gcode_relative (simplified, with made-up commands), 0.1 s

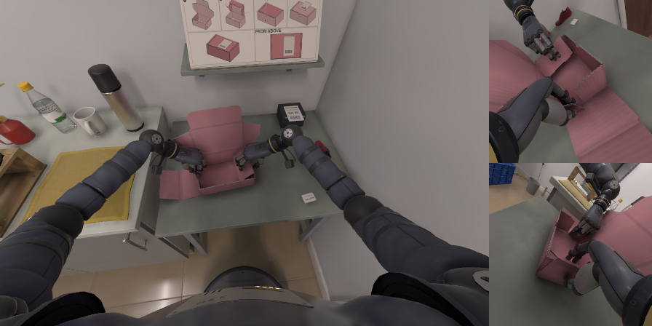R 545 -44 57, 5 23 -97, -3 97 23, 35, tips 13 28 122, 25 77 125, 6 79 125, -10 43 56, -22 42 51. L 544 169 40, 3 -1 -100, -9 100 -1, 0, tips 12 -37 124, 22 -49 125, 5 -51 123, -10 -43 55, -22 -42 51. Base. Head -3 54. Camera 117 -5 673, 59 -3 -81, -5 -100 0

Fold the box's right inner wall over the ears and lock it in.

T1 G91 G1 X-0.9 Y0.4 Z-0.1 A-1.5 B-0.8 C-0.7 S39.4
T1 M100 (thumb) 0.0 -6.7 0.6
T1 M100 (index) -0.5 4.2 0.0
T1 M100 (middle) 0.0 3.8 0.0
T1 M100 (ring) 0.0 -1.1 1.0
